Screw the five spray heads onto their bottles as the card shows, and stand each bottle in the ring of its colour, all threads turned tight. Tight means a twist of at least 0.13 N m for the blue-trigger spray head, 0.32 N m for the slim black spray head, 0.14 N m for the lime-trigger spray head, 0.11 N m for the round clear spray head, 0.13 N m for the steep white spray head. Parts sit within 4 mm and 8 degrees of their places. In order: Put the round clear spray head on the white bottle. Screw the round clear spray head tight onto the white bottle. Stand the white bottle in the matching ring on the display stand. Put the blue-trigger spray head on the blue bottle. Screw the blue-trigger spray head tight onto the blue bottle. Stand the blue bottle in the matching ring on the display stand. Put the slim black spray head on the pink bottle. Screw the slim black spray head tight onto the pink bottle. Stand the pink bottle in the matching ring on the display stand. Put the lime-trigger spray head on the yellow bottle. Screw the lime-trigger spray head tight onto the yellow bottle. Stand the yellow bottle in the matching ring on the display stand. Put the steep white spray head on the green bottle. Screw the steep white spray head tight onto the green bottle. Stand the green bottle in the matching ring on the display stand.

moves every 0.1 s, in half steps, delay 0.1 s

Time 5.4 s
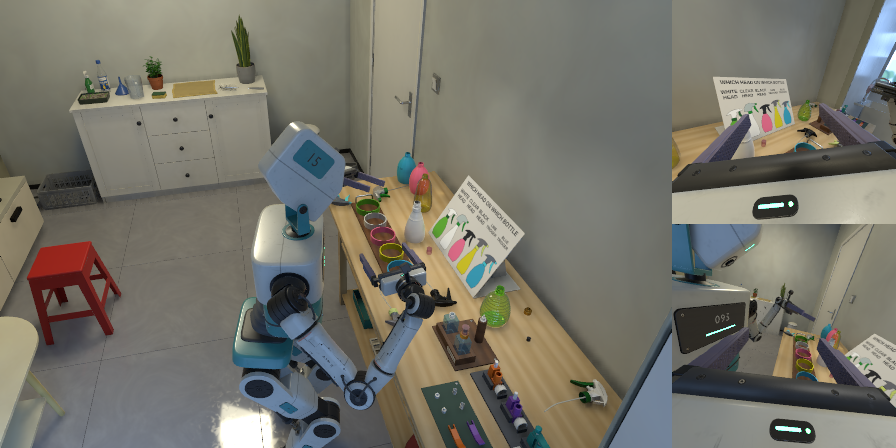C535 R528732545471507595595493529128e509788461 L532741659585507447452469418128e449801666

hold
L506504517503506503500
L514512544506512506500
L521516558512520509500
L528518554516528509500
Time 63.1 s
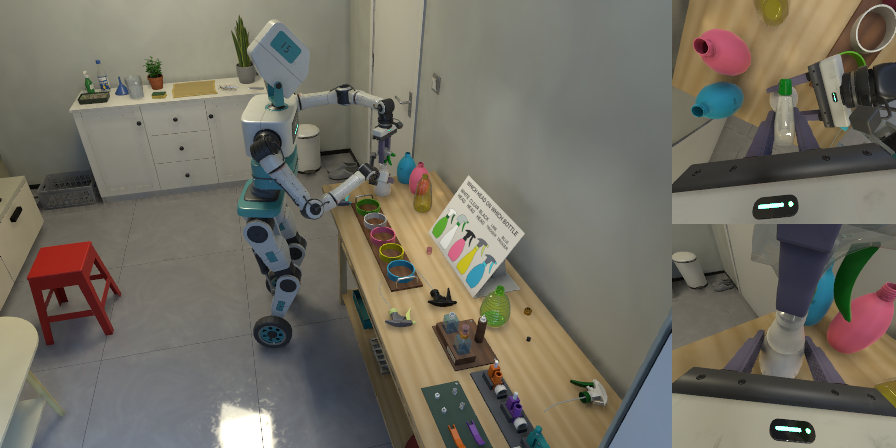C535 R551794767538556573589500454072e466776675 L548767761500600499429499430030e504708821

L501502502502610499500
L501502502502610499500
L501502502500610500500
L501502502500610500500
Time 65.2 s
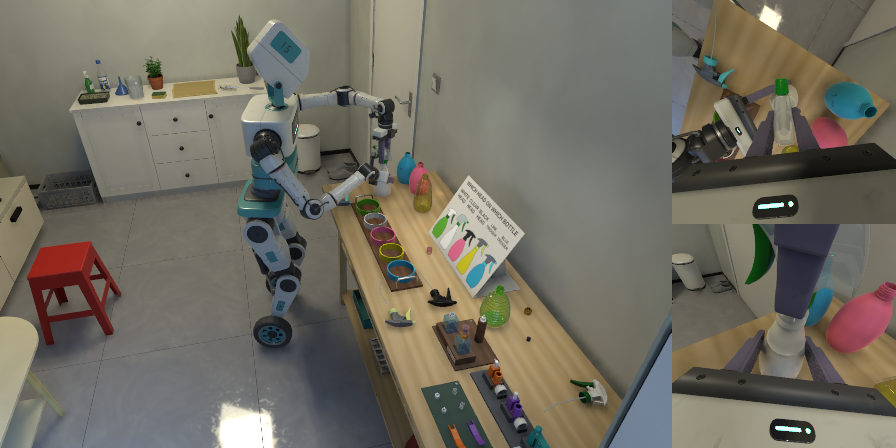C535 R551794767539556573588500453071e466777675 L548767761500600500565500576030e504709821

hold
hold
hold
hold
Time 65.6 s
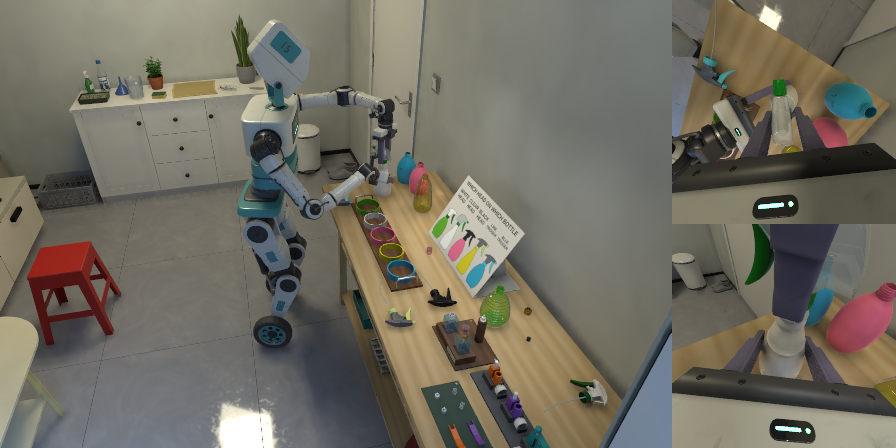C535 R551794767538556574589500454071e466777675 L548767761500600500565500576039e504709821

L500498500500494500500
L500498500500460500500
L500500500500424500500
L499500498500408500500
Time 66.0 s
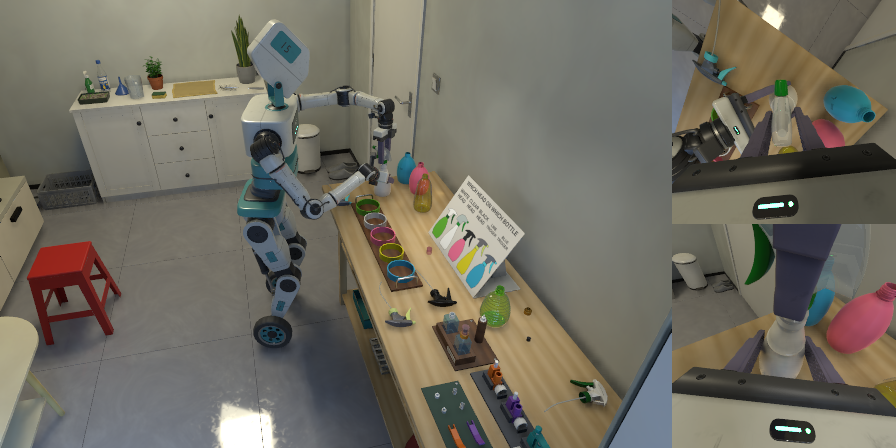C535 R551794767538556574589500454071e466776675 L548767761500600500555500583039e504709821

L500500500500406500500
L502500499500406500500
L502500499500404500500
L500500500500404500500
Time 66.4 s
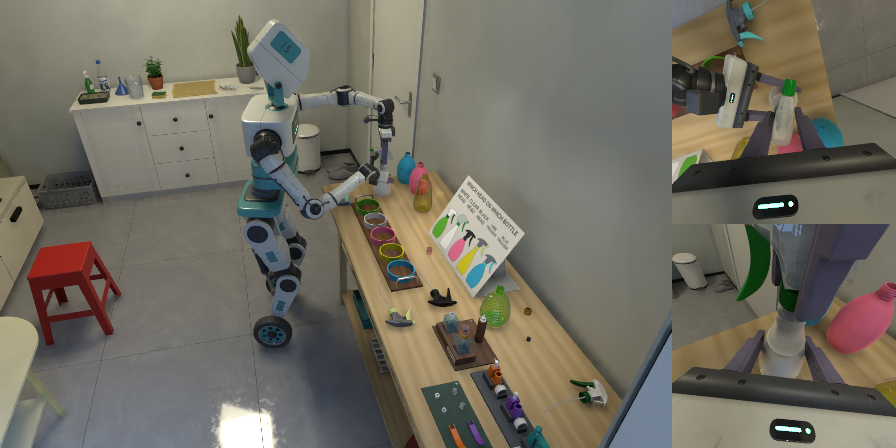C535 R551794767538556574589500454071e466776675 L548767761500600500488500599039e504709821

L500502500500404500500
L501502502500404500500
L500500500500412500516
L500500500498446501500
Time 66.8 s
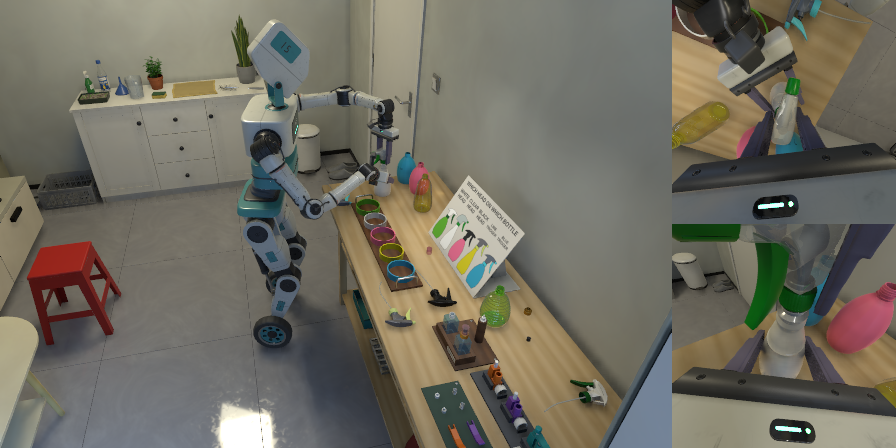C535 R551794767538556574589500454071e466776675 L548767761500600500425500567039e504709821

L500500500498480501500
hold
hold
hold
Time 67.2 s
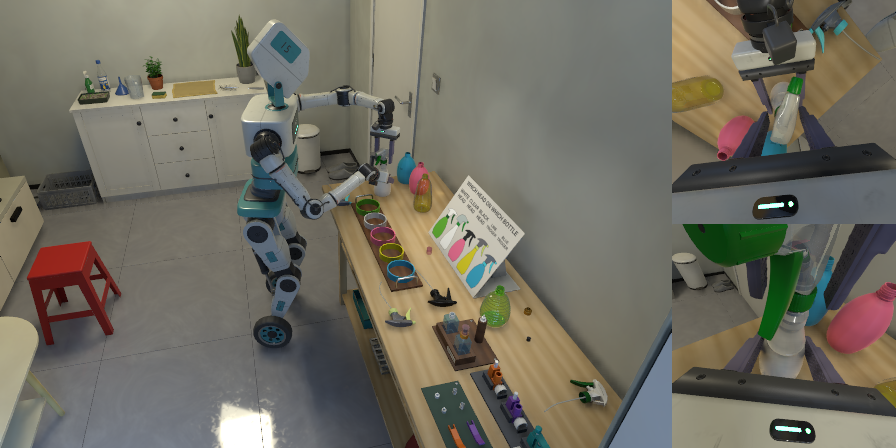C535 R551794767538556574589500454071e466776675 L548767761500600500411500546055e504709821

L500496500
L500472500
L502446499
L501426497
L500418500
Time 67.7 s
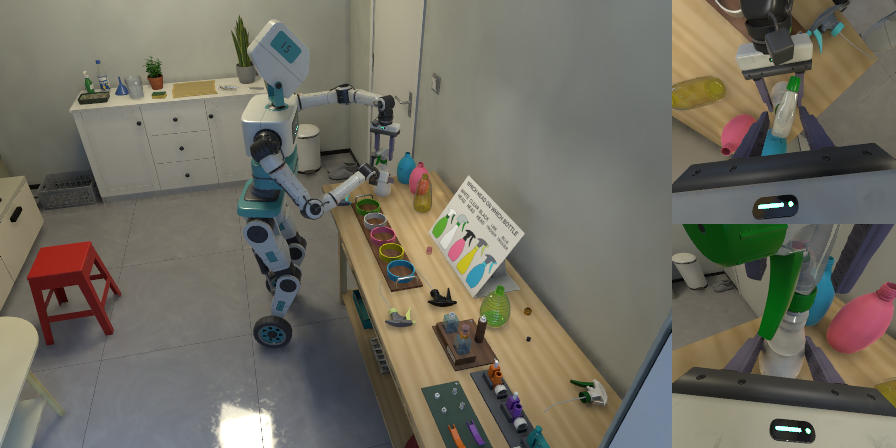C535 R551794767538556574589500454071e466776675 L548761761500600500411500546055e504706821

L500428500
L500448500
L500474500
hold
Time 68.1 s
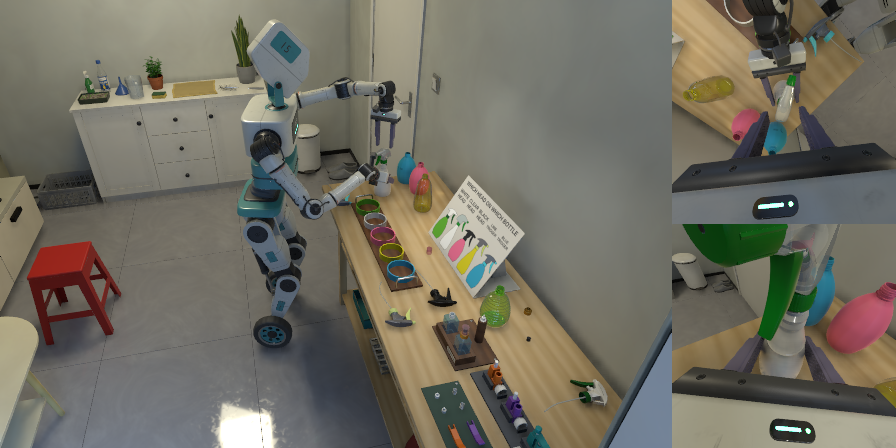C535 R551794767538556574589500454071e466776675 L548746761500600499411500546055e503699818

hold
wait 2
L496500506491490499500
L491498510482478498500
L490496514478474497500
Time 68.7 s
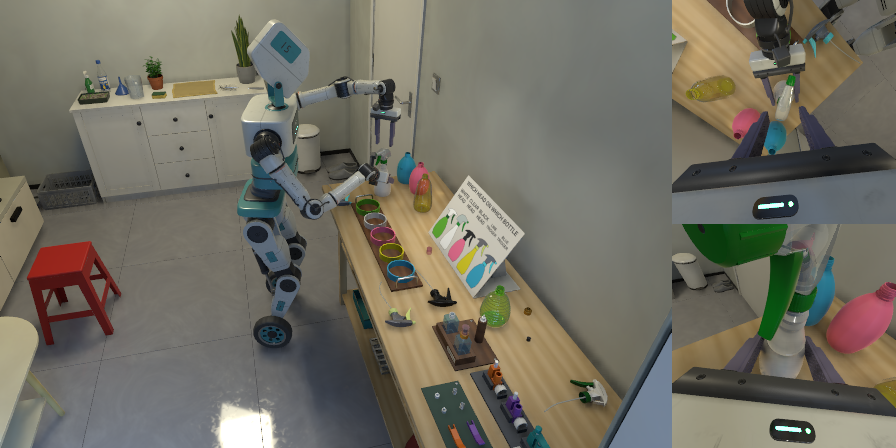C535 R551794766538556574589500454071e466776675 L548745761500600497410502544055e503699820

L490496514477472496500
L490494514477472496500e481512571
L490494514475472496500e477512570
L490494514476472498500
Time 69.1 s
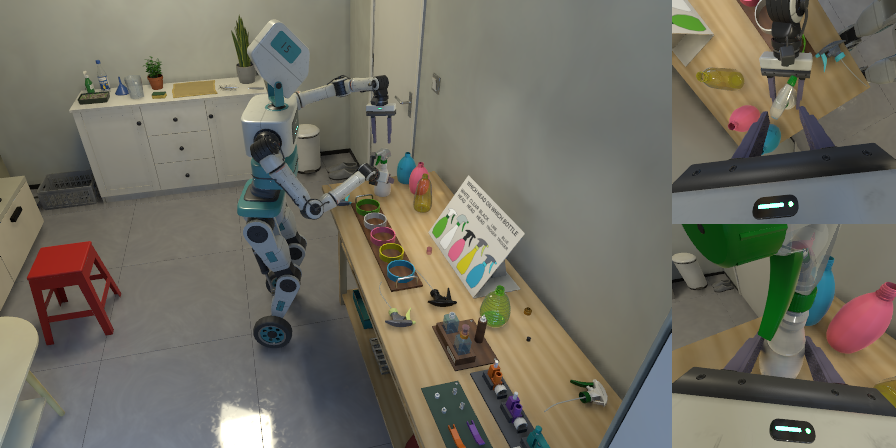C535 R551794766538556574589500454071e466776675 L545744764506598481403511523055e500702835

R499496498 L490496514476472498500
R498470488 L492494513475472496500
R494438477500502500500 L490494514477474496500
R488416462 L490494514480476497500
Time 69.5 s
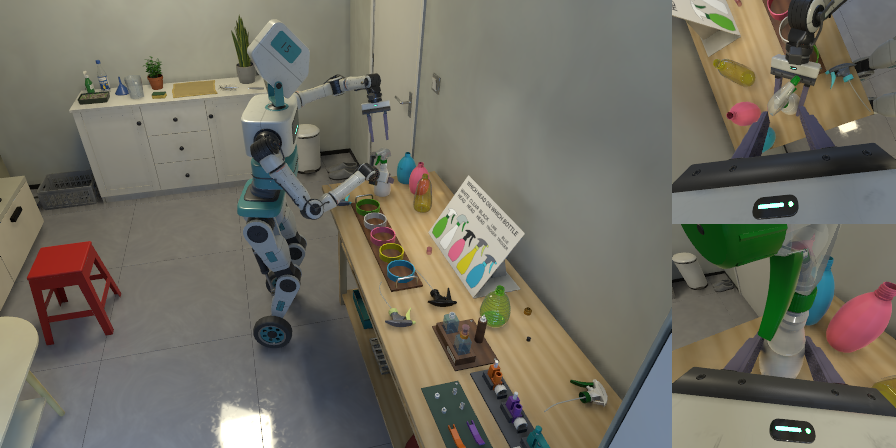C535 R551792765538556573589500454071e467776674 L543743767515593465401516499055e493706849

R485408448500502500500 L493496511482480498500
R485406442500504500500 L498496505
R483406442 L498500501498498501500
R483410440500502500500e513472465 L499500498
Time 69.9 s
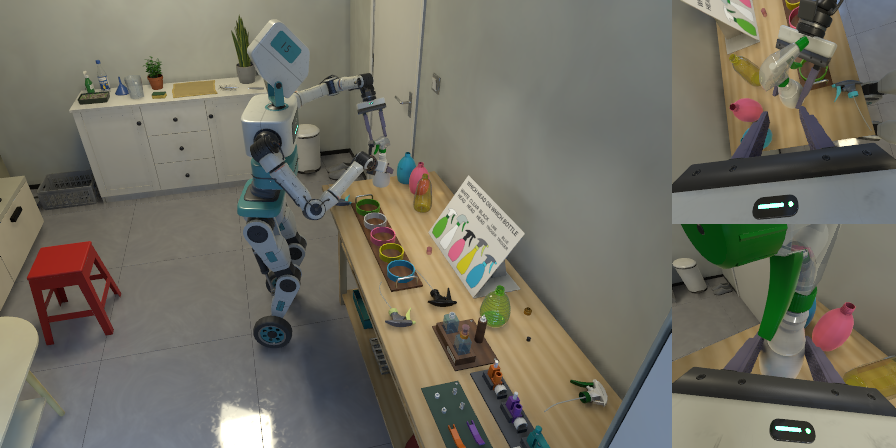C535 R548773755540556572587500451071e469771666 L542742770522587457403517483055e488709858

R482414434500504500500
R479424425501504502500
R476438415501504502500
R474456405500504500500
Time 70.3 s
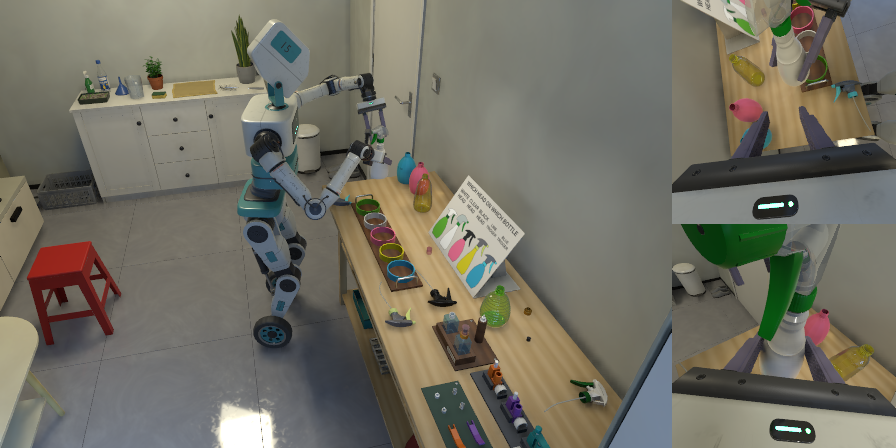C535 R544754740542557571586500449071e471765657 L542742770522588457403516484055e488709857

R472472399500506500500e459492440
R471492396500506500500e445500443
R471508396500504500500e433502444
R471528398500504500500e420506450
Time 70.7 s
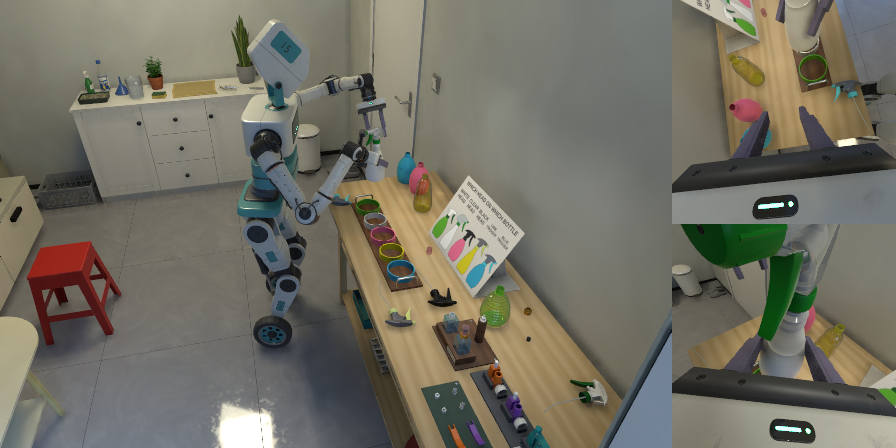C535 R538748719545556569584500445071e462763643 L542742770522588457403516484055e488709857

R473544403499506503500e413512459
R477562413499506503500e411518473
R480574420e413522483
R479582425500504500500e417522494
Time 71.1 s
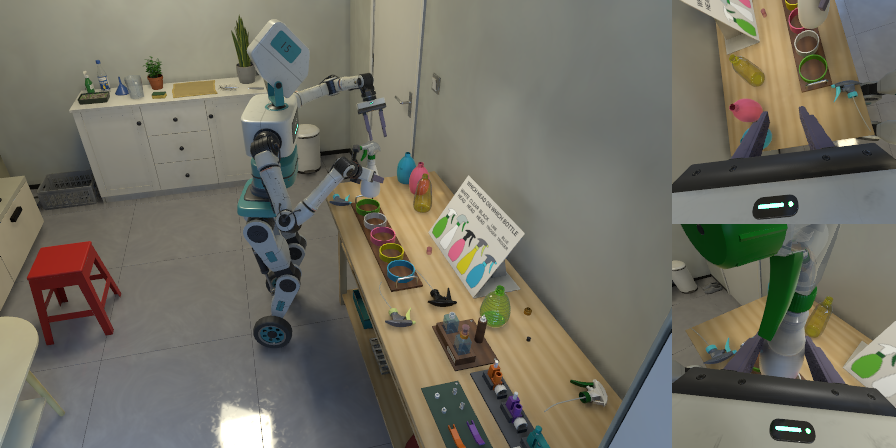C535 R532756698548557567581500442071e444765635 L542742770522588457403516484055e488709857

R481580430
R484568444498504501500
R489550457498504501500
R494528477
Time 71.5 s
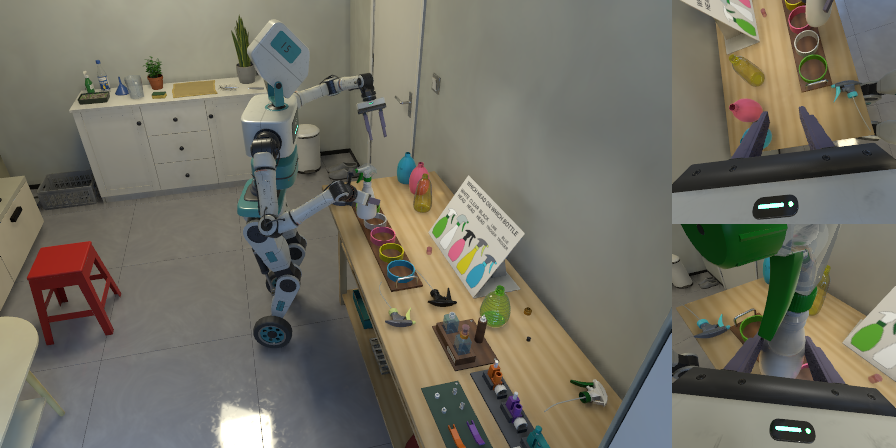C535 R528773683549556566580500440071e428769634 L542742770522588457403516484055e488709857

hold
hold
hold
R500500500
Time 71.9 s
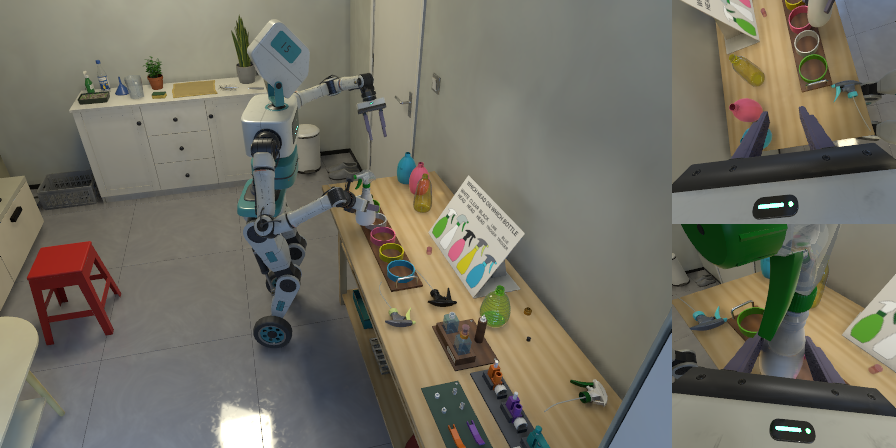C535 R527776680550557565579500439071e425770634 L542742770522588457403516484055e488709857

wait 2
R516504520
R531508540
R539510550
R537510550
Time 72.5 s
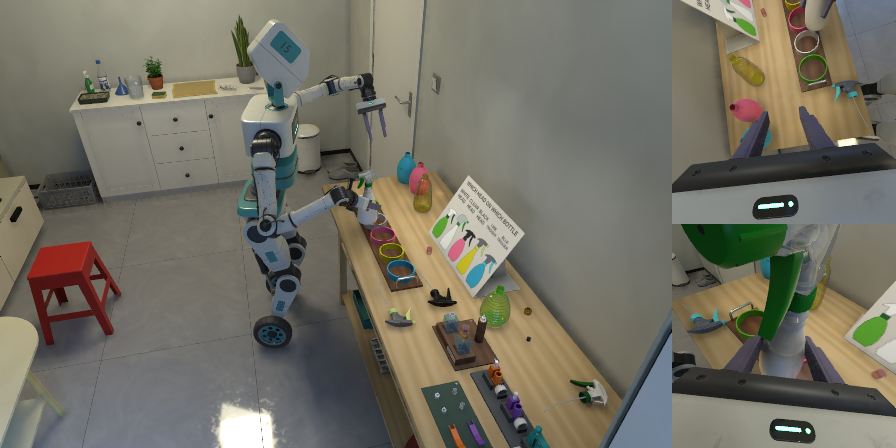C535 R530777684550557566580500439071e429771635 L542742770522588457403516484055e488709857

R534514547e537516527
R532520542
R521530529
R509538512
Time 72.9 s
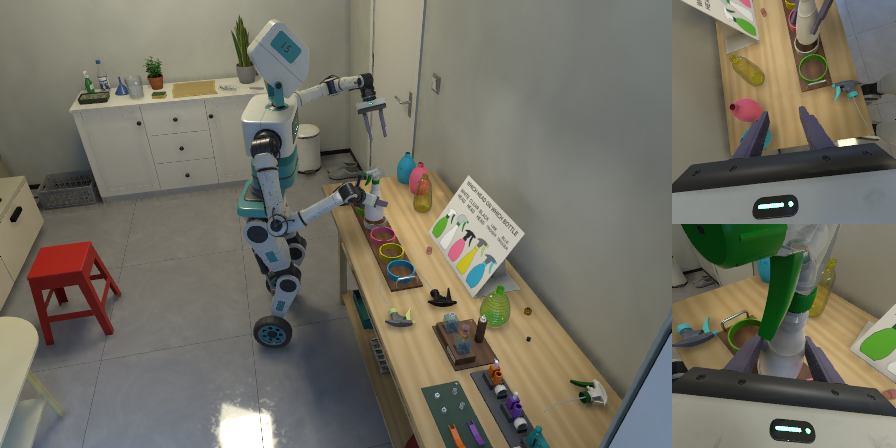C535 R538781695550557565580500439071e437774641 L542742770522588457403516484055e488709857

R501540502 L500500500
R500534500
R500528500
R500520500
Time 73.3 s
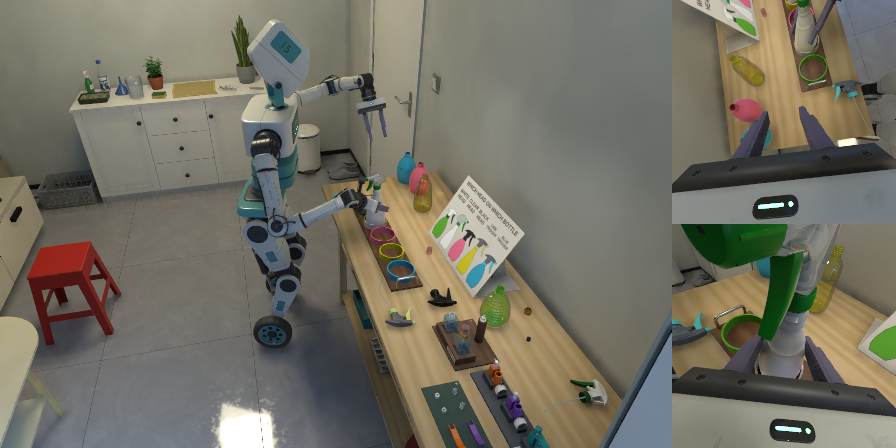C535 R539789696550557566579500439071e435776643 L542742770522588457403516484055e488709857

R500510500
hold
hold
R500504500499500503513
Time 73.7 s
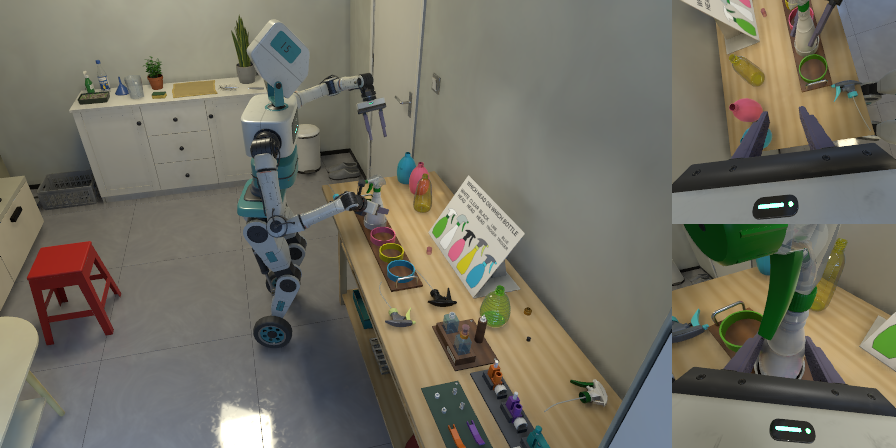C535 R539791696550556566579500439071e435776643 L542742770522588457403516484055e488709857

hold
hold
hold
R499496496
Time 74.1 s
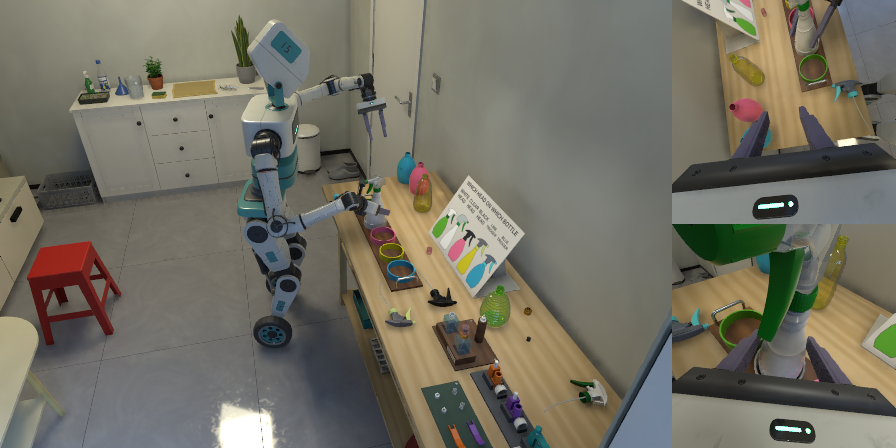C535 R539792696549557565579501439084e435776643 L542742770522588457403516484055e488709857

R488482483
R476466470
R469454462
R467446457e478482474
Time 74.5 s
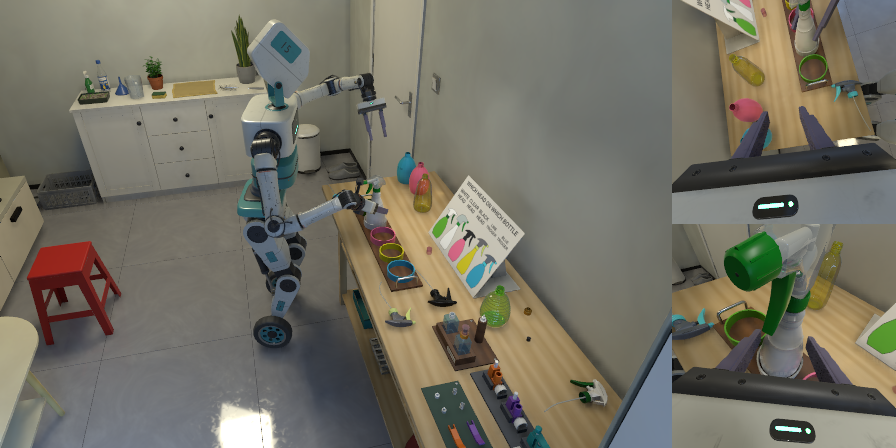C535 R536787692550557565579500439084e433774641 L542742770522588457403516484055e488709857

R467444455
R468444458
R473452465
R480464475
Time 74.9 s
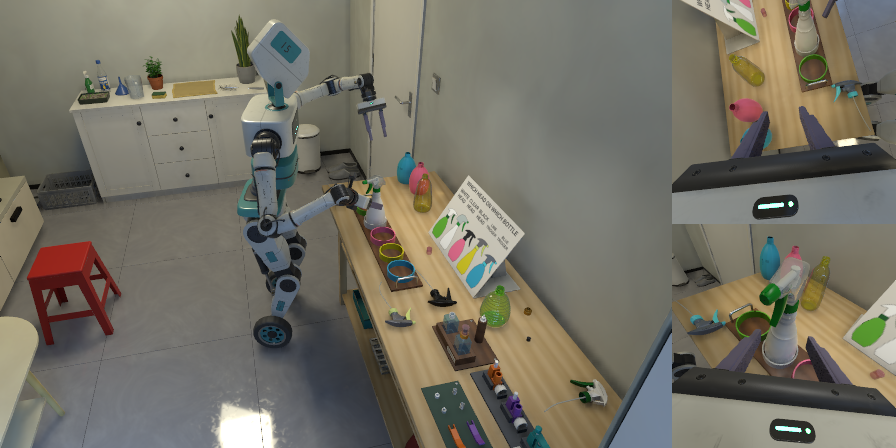C535 R529774682550557565579500439084e428770634 L542742770522588457403516484055e488709857

R489480487
hold
hold
hold
hold
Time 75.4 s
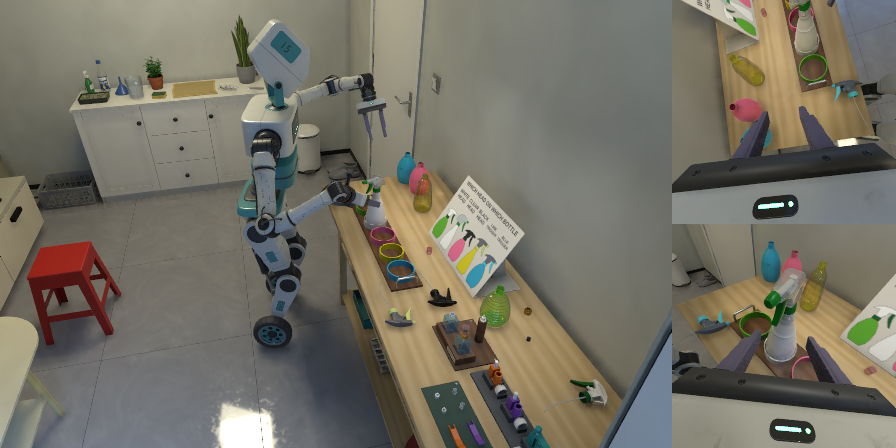C535 R527771680549557565579501439084e427767632 L542742770522588457403516484055e488709857

R485472499504498505495 L477522489508498504494
R468442499509496512500 L454544478518498508500
R455420499511494519495 L438558469525498510500
R449408499514494522500 L431566468527496511500
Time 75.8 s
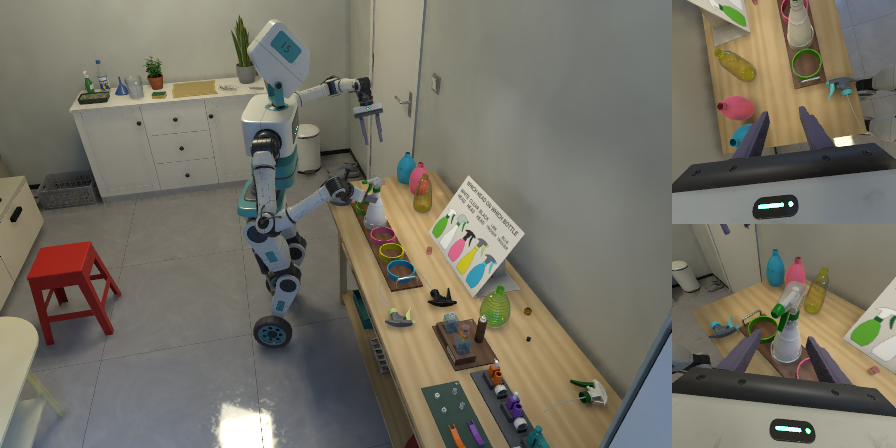C535 R522763680545557568580508441084e428765630 L535748767519592465402514484055e490709855

R445402501514492522495 L426568467530496513500
R445402501514492522500e527452473 L426566467530496513500
R446402498514492522500 L428566466529498511500
R444402499514492522500 L426566467528498513500
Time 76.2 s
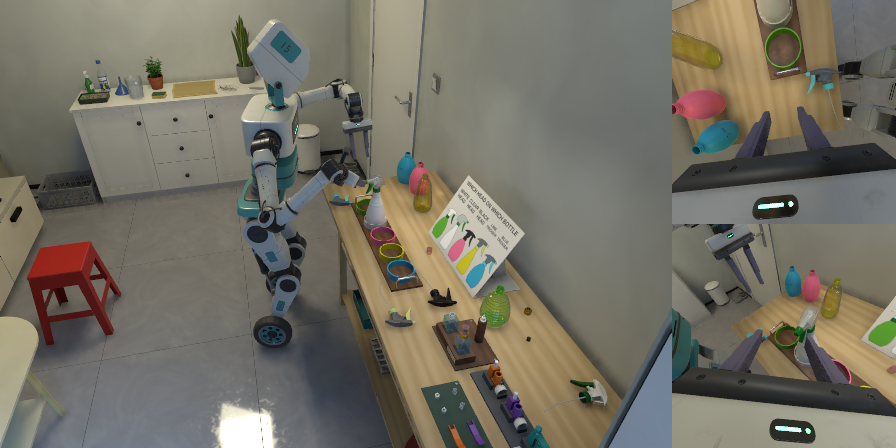C535 R510741680531557576580528447079e432754623 L520763759511599487402509483049e497708843

R445402501514492522500 L426566467528496513500
R447402500514492522495 L426564467528496513500
R446402498514492522500 L426564467527496511500
R444400499516492522495 L429560468527498511500
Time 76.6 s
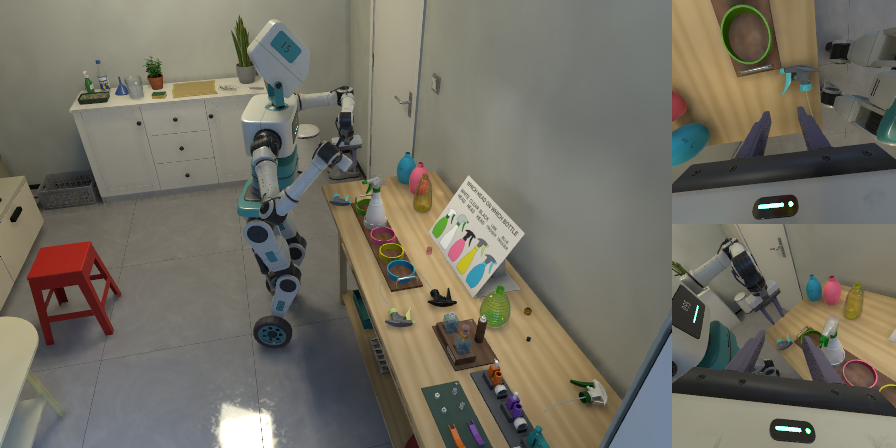C535 R498720679517553583576546455069e436741617 L503777752502600509402503482049e504710824

R445400501516492522500 L441550472522498509500
R448400504514494522500 L459536481515498507500
R457398516514496521500e519448495 L478518491508498504500
R470398528514500521500e542462504 L493506498
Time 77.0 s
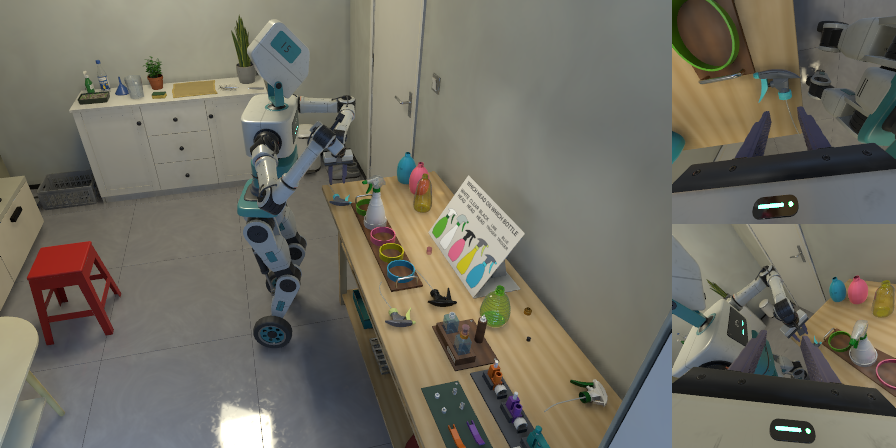C535 R486698680505545589569563464064e436727613 L492787747495597525402500481049e505715805

R493408551513508519500
R517424570511514513497 L502500499
R540450586506520506500
R556474590501524502500
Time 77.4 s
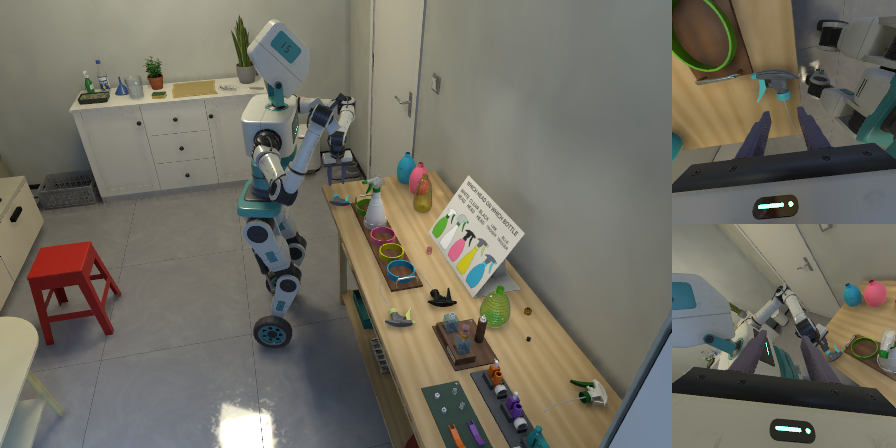C535 R486680692506539592558573465064e447720615 L492787747496597525402500481049e505716804

R567490591499526498500
R573498589499526496500
R574502588499526496500
R573502589498526494500
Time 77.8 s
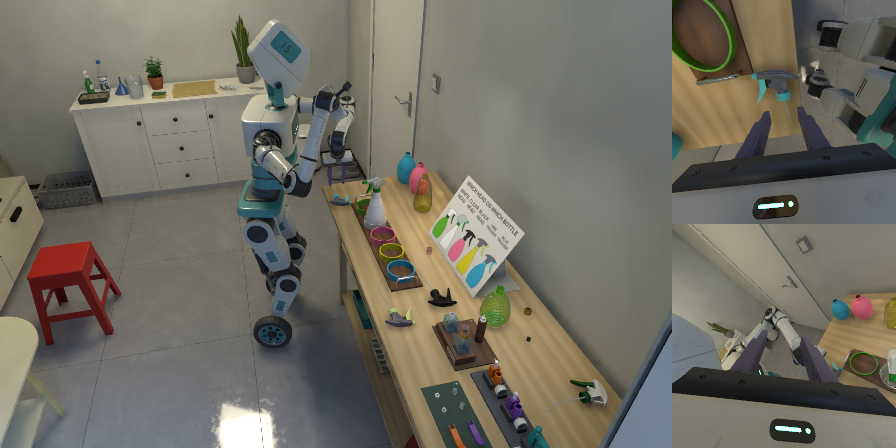C535 R500678711523541588550573453061e459715620 L492787747496597525402500481049e505716804

R572502587496526495500
R572502587496526495500
R572504587496526495500
R572504587498526494500
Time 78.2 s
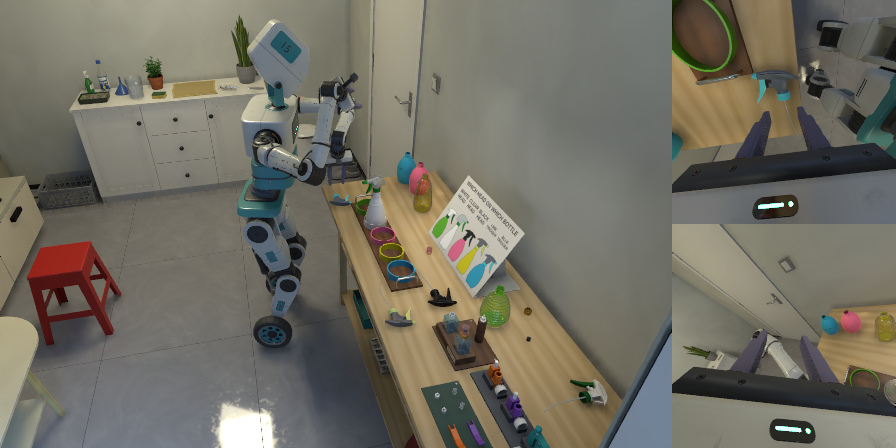C535 R516678730539543581542570442061e471708629 L492787747496597525402500481049e505716804

R573502584498528494500
R571502585496526495500
R571502585496526495500
R571504585496526495500
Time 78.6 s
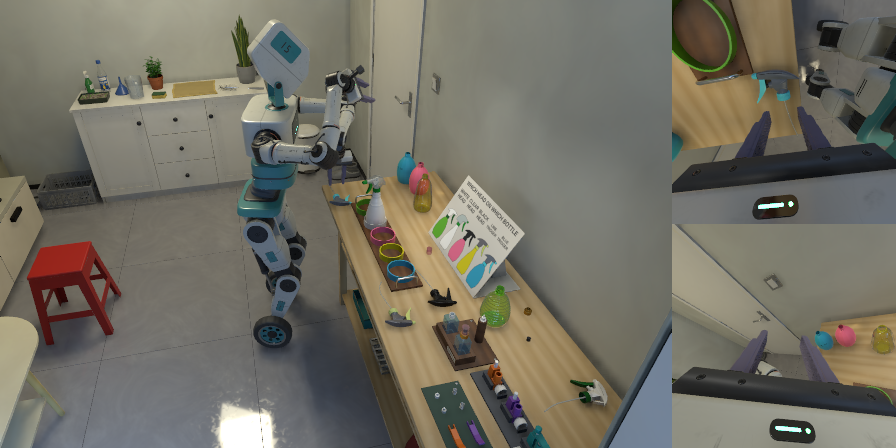C535 R531679749555545571531567433061e482698643 L492787747496597525402500481049e505716804

R571508585495524493500
R570514583493522492500
R568530577490516491500
R566548570488510490500
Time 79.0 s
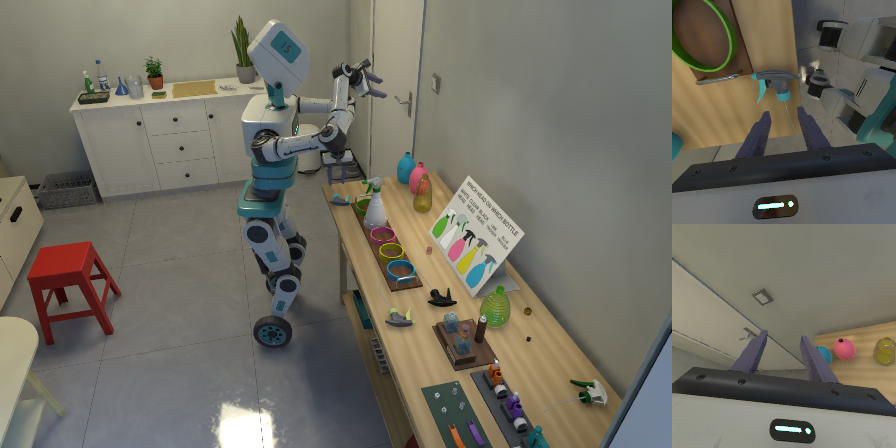C535 R546681767567546558522563425061e490690662 L492787747496597525402500481049e505716804

R561568557484502486500
R554584544482492485500
R543596529480484486500
R531604516478480487500
